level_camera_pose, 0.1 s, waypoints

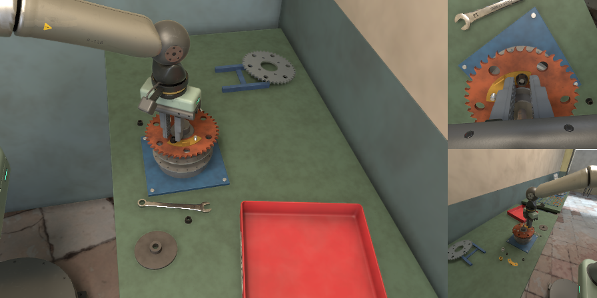R -80 644 653, 0 100 0, -95 0 30, 17. Camera 777, 3 73 69, 100 -4 0
R480661413500600500405500530017

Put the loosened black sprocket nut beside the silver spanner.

R480661413500600500427500569017
